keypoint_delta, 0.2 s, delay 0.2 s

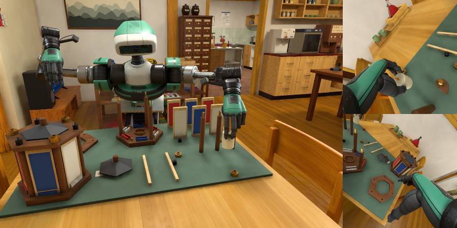R -487 190 973, 1 100 0, 37 -1 -93, 96, tips 15 -12 123, 21 106 124, 4 106 125, -13 107 122, -28 104 102. L 203 337 742, 1 100 0, 10 0 100, 37, tips 14 -26 126, 23 -77 126, 3 -78 125, -10 -40 66, -21 -39 60. Base. Camera 468, 0 34 94, 100 0 0

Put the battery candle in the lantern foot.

R500500500 L432435505505501484495501516t500486497i500507499m501507498r500500500l500500501 B500500500
